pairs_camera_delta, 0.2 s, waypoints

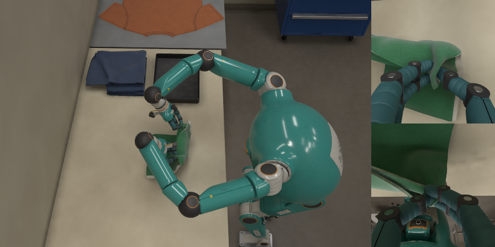R -31 6 1835, 43 52 74, -3 -81 59, 0, tips 0 -7 144, 12 -4 143, -12 8 146. L -55 139 1771, 44 31 84, 4 93 -36, 2, tips 0 12 147, 12 -7 147, -12 -8 147. Base. Camera 1651, 0 -58 -81

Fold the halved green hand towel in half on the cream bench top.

R: position x=+4 y=+0 z=+0 rotation rx=+0.0 ry=+0.6 rz=-0.5 thumb thumb_x=+0 thumb_y=+11 thumb_z=-5 index index_x=+0 index_y=-4 index_z=-2 middle middle_x=+0 middle_y=-10 middle_z=-5 | L: position x=+2 y=+0 z=+0 rotation rx=-0.2 ry=+0.3 rz=-0.1 grip=-2 thumb thumb_x=+0 thumb_y=-19 thumb_z=-9 index index_x=+0 index_y=+13 index_z=-6 middle middle_x=+0 middle_y=+13 middle_z=-6 | base forward=+0 left=+0 turn_left=+0.0
